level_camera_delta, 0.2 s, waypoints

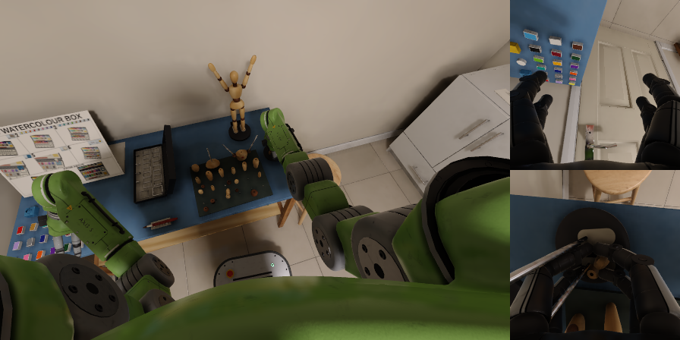R 93 818 541, 11 98 13, 39 8 -92, 0, tips 18 -10 144, 18 5 142, -18 11 140, -18 -18 147. L -591 668 123, -48 83 -29, 51 0 -86, 124, tips 18 70 146, 18 -70 146, -18 -70 147, -18 70 147. Base. Head -10 62. Camera 1600, 0 88 47, 100 0 0

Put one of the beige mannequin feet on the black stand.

R503520498493502495501t500499500i500504502m500498504r500510497 L500501504500500500500i500499500 B500500500
